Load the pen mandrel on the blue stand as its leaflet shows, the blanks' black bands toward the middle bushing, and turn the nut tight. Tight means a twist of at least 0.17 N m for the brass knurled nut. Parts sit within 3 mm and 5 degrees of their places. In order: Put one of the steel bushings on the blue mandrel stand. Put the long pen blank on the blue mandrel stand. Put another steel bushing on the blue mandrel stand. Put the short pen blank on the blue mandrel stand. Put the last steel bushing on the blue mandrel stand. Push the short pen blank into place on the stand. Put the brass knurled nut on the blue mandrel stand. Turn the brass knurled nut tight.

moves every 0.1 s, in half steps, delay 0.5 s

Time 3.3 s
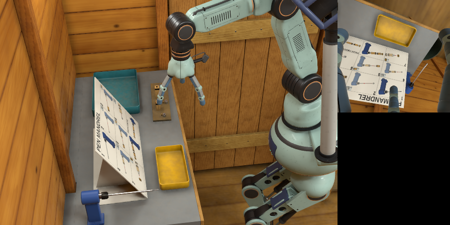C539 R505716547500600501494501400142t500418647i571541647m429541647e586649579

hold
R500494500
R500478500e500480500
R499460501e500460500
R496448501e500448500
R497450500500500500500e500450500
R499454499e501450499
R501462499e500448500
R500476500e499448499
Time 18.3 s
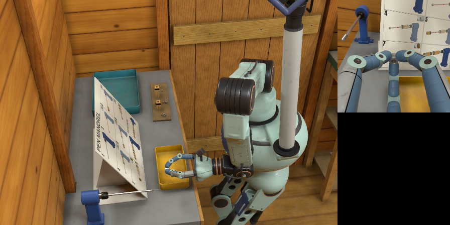C539 R495771510400507499501532595009t500488646i510506646m489506646e543680495

hold
Ri489494494m512493493
R499500501
R497500503
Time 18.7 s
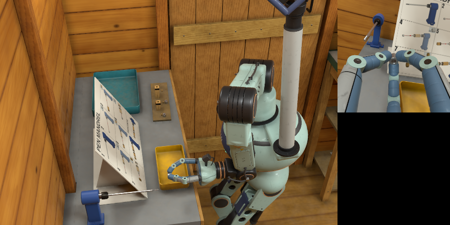C539 R496770505400501490491528596009t500488646i510506646m489506646e545685492

hold
hold
hold
R499500484
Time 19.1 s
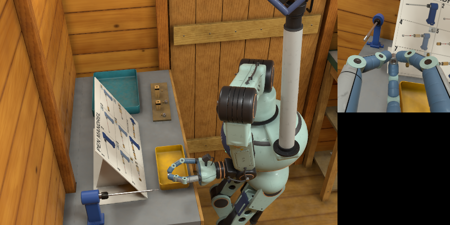C539 R496770505400501490491528596009t500487646i510507646m488506646e545685492

R497500467
R494500450500498500500m513494493
R493500443
R495500447
R497500462
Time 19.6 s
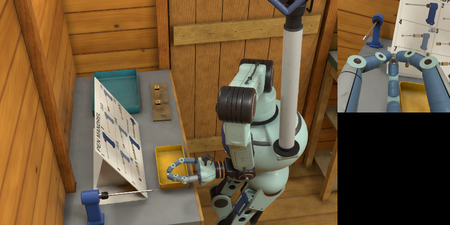C539 R496770505400501490491528596009t500487646i510507646m488506646e544685493

R499500479
hold
hold
hold
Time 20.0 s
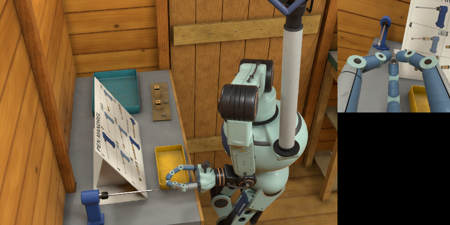C539 R495770495401501490490528596009t500488646i510507646m489506646e546684493

R497500500501498499500
R493500498
R490500495
R490500495
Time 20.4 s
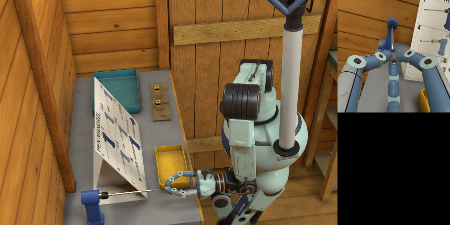C539 R494770490401501489490528596009t500488646i510507646m489506646e547683493

R490500498
R489500500
R489500500
R490500498
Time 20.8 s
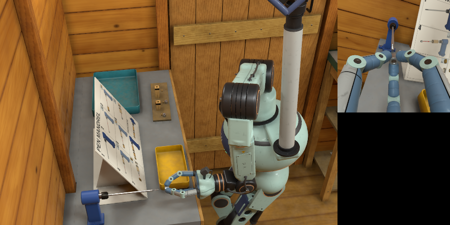C539 R494770490401502489489527596009t500488646i510507646m489506646e546683493

R490500498
R489500500
R489500500
R489500497
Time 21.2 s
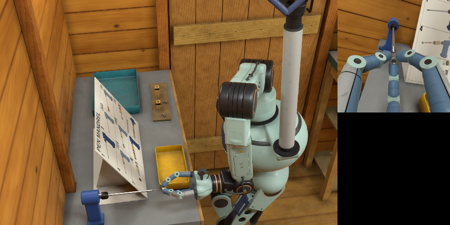C539 R491770489401502489490527596009t500488646i510507646m489506646e544682494

R489500497
R489500500
R489500500
R490500498
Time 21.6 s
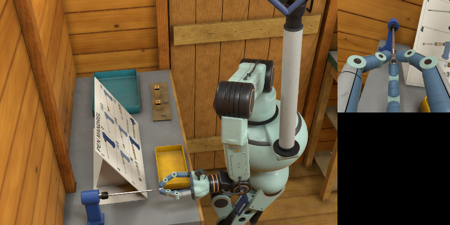C539 R489770489401502489489527596009t500488646i510507646m489506646e542682494

R490500498
R489500500
R489500500
R490500498
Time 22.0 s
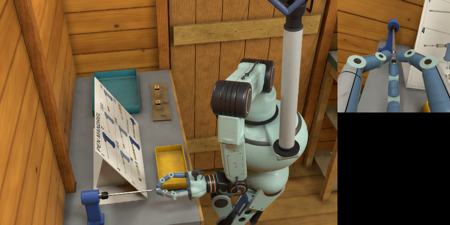C539 R487770489401502489489527596009t500487646i510507646m489506646e540682495

R490500498
R487502498
R487502498
R489500500
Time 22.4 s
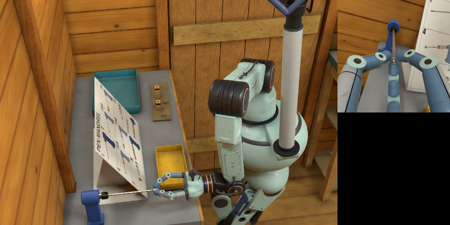C539 R484770488401502489489527596009t500487646i510507646m489507646e539682496

R492500500t499509496i487493492m514494492
Rt499508496i488493493m512495493
hold
Ri488494493
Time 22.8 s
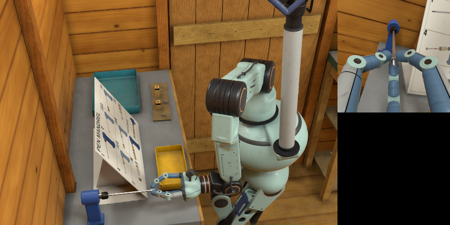C539 R482770488401502489489527596009t500487646i511507646m489506646e537682497

hold
hold
hold
R501502499
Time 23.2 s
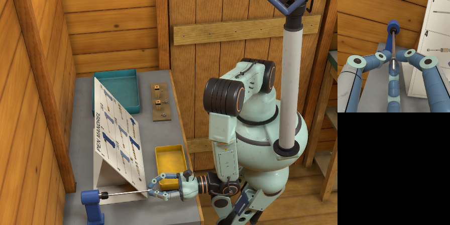C539 R480770488401502489489527596009t500487646i511506646m489507646e535682498

hold
Ri487494492m512493493
Rt499510495i485493491m513492492
Rt499511495i483492490m515491491
Rt500509496i487493493m512493493
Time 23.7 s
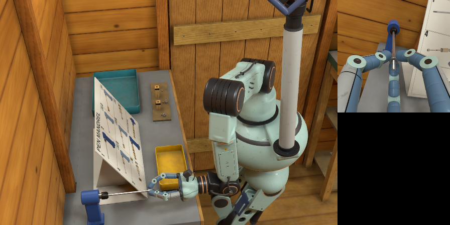C539 R480770488401502489489527596009t500487646i511506646m489507646e535682498

Rt500503499i495498498m504498498
Rt500499500i501500500m499501500
Rt500497500i503502500m497502500
Rt500495500i504502500m496503500
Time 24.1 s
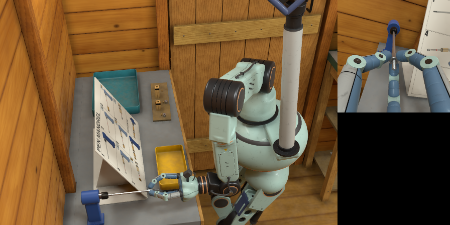C539 R480770488401502489489527596009t500487646i511507646m489506646e536682497

Rt500490499i508505499m492504500
Rt500492500i506504500
Rt500496500
R503500500
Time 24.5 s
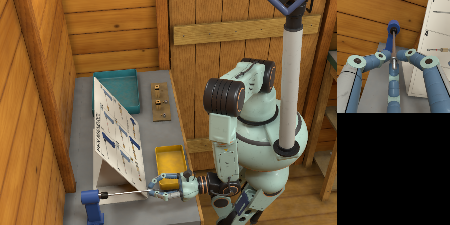C539 R480770488401502489489527596011t500487647i512507647m489507646e536682497

R523500504
R544500506
R556498510499500499500
R553500519497504494500
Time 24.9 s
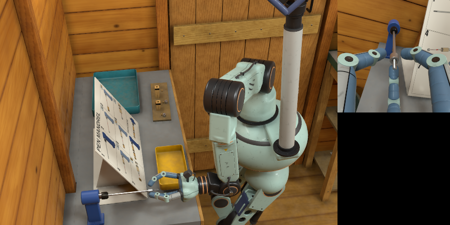C539 R480770488401502489489527596028t500477646i519511646m482511646e536682497

R530500543489516483500
R505502569480526472500
R487502592474538464500
R477504604469546458500
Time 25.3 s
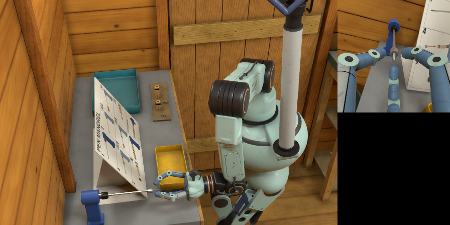C539 R487770489401502488489527596029t500477646i520512646m480511646e539682496

R474504610467552457500
R474504610469554458500
R475504608469556461500
R478502608469558464500
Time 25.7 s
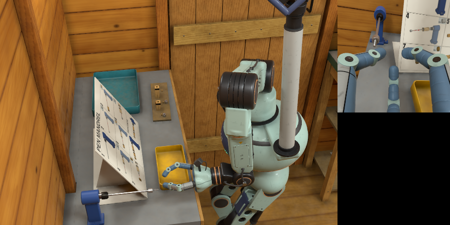C539 R492771500401516500506538592030t500477646i520512646m480511646e545676497

R481502611469558466500
R482500613468558469500
R485500616468558472500
R487500614468558478500
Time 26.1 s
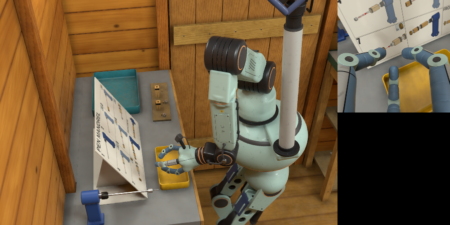C539 R487773525417548528552548571030t500477646i520512646m480511646e537658514

R489498614469556482500
R492498614471554486500
R495500614472554491500
R494500616475556494500
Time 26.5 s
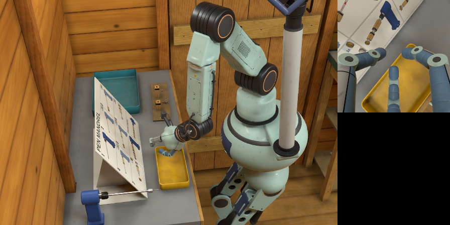C539 R483774549448574543585544529030t500477646i520512646m480511646e529644538

R495500620476558498500
R496502624477560499500
R496504630480564502500
R493504633481564504500
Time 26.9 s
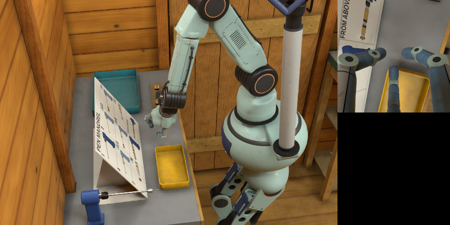C539 R482774575476589539592533482030t500477646i520512646m480511646e527638560

R496504633481564504500
R496506633480562505500
R496508630479558504500
R496508624476554503500
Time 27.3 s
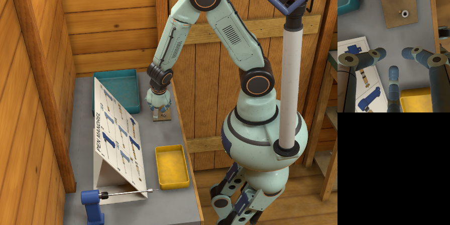C539 R481775602493596528574524438030t500477646i520512646m480511646e526637576

R497508596480542505500
R497506566486530502500
R498502532493514501500
R498500510499504501500
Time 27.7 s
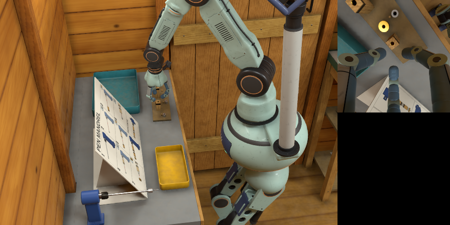C539 R481776631500599514536513408030t500477646i520512646m480511646e523641594

hold
hold
Rt500493500i497498501m504498501
hold
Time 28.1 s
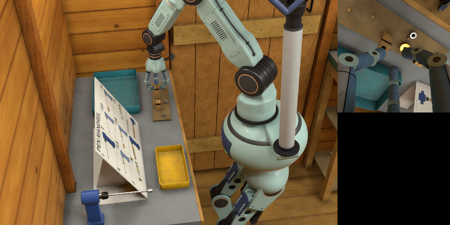C539 R480778649500600500508500400030t500477646i520512646m480511646e521648610

Rt500493500i497498501
Rt500492500i497498500m504498500
Rt500491500i497498500m504498500
Rt500492500i496498500m504498500
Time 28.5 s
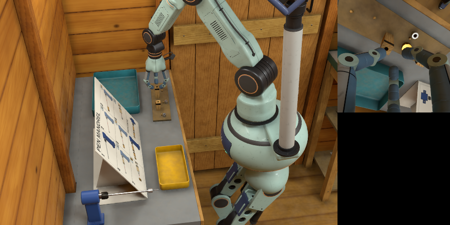C539 R480778649500600500508500400030t500477646i520512646m480511646e521649611

Rt500495500i496498500m504498500
Ri496497500m504497500
Ri495497499m504497499
hold
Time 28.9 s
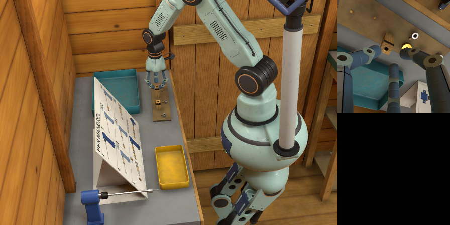C539 R480778649500600500508500400030t500467646i516510647m485509647e521648611

hold
hold
hold
hold
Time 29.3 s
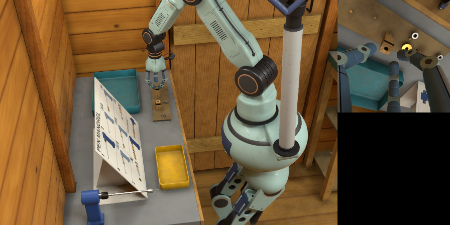C539 R480778649500600500508500400028t500461647i512507648m489506647e521648611

hold
hold
hold
hold
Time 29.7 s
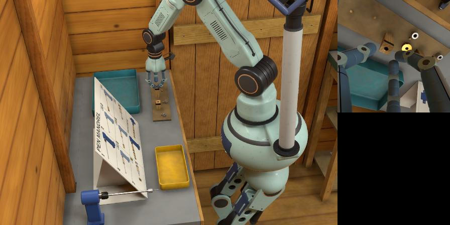C539 R480778649500600500508500400024t500461646i509505647m491505646e521648611

hold
hold
hold
hold
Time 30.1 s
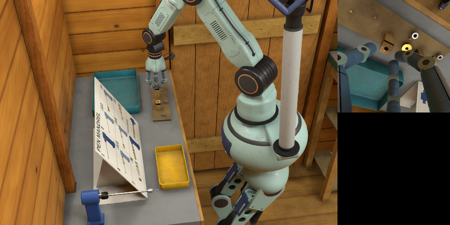C539 R480778649500600500508500400024t500461646i509505647m491505646e521648611

hold
hold
R501514499
R501528499
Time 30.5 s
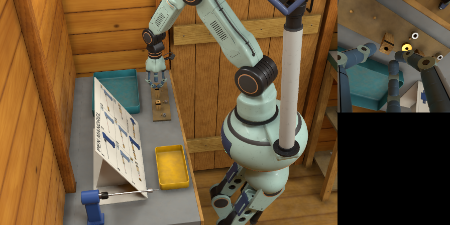C539 R480778649500600500508500400024t500461646i509505647m491505646e521648611

R500536500
R501536501
R501534501
R501532501
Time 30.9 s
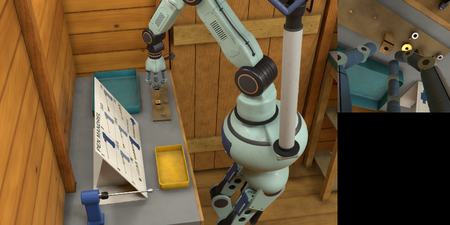C539 R480778649500600500508500400024t500461646i509505647m491505646e521648611

R500524503
R500516506
hold
R500502503
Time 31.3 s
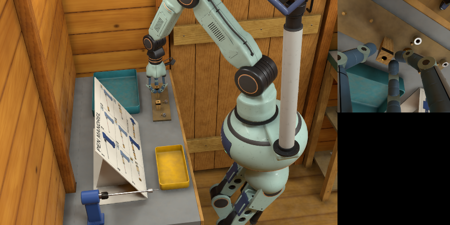C539 R480786649500600500508500400024t500461646i509505647m491505646e518652613

hold
hold
hold
hold
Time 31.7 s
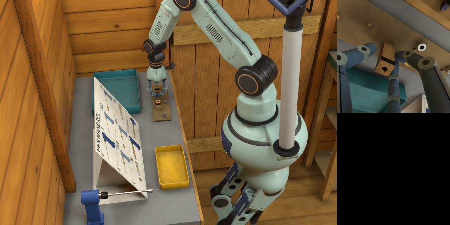C539 R480790650500600500508500400024t500461646i509505647m491505646e516656615

hold
Rt500507501i495497497m505497498
hold
Rt500507501
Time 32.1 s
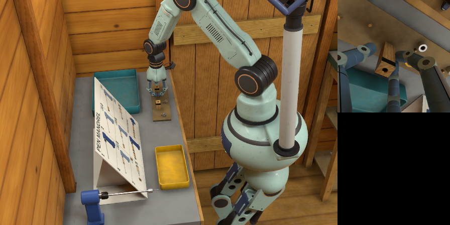C539 R480791650500600500508500400024t500461646i509505647m491505646e516656616

Rt500508500
Rt500508499i497499499
Rt500510498
Rt500511497
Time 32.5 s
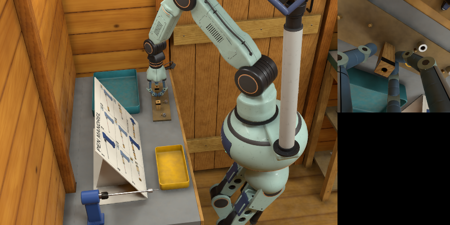C539 R480791650500600500508500400019t500464647i507504646m493504646e516656616

Rt500512496m504498497
Rt500513495i494495496m505496496
Rt500513495i494493495m506493495
Ri494492495m506492495
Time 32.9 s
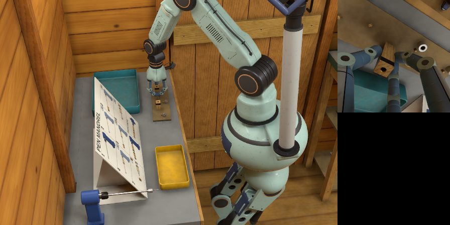C539 R480791650500600500508500400013t500471648i507504645m494504646e516656616

Ri495491495m505491495
Ri496493496
R501496499
R501486499
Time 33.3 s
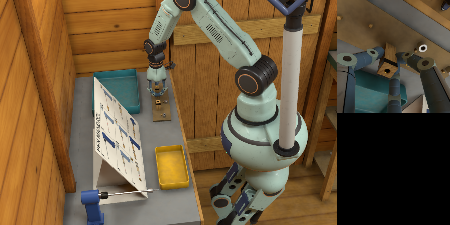C539 R480791650500600500508500400012t500474647i506506646m494506646e516656616

R500474500
R500462500
R500466500
R500482500
